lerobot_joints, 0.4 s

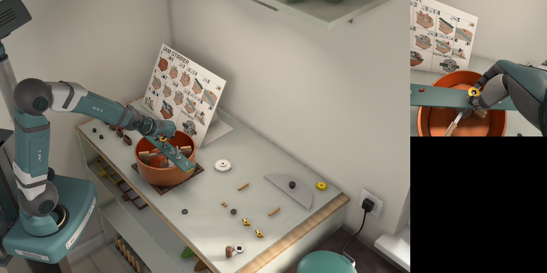R joints -57 7 128 1 33, 310 436 170, -17 33 -93, 86 52 3, 15, tips 16 21 124, 16 57 126, 6 45 63. Torso joints 625. Base. Camera 836 -791 1270, -22 74 -64, 96 26 -4
{"j1.pos": -56.7, "j2.pos": 7.1, "j3.pos": 128.0, "j4.pos": 1.4, "j5.pos": 32.7, "grip.pos": 16, "thumb_x.pos": 16.1, "thumb_y.pos": 20.8, "thumb_z.pos": 124.3, "index_x.pos": 16.3, "index_y.pos": 57.1, "index_z.pos": 125.8, "middle_x.pos": 6.4, "middle_y.pos": 45.0, "middle_z.pos": 63.0, "t1.pos": 624.5, "forward.pos": 0.0, "left.pos": 0.0, "turn_left.pos": 0.0}

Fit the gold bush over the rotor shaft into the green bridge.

{"j1.pos": -56.8, "j2.pos": 10.1, "j3.pos": 129.3, "j4.pos": -2.8, "j5.pos": 32.8, "grip.pos": 0, "thumb_x.pos": 17.3, "thumb_y.pos": 29.3, "thumb_z.pos": 123.5, "index_x.pos": 17.6, "index_y.pos": 48.5, "index_z.pos": 123.4, "middle_x.pos": 6.4, "middle_y.pos": 45.0, "middle_z.pos": 63.0, "t1.pos": 624.5, "forward.pos": -0.1, "left.pos": 0.0, "turn_left.pos": 0.0}
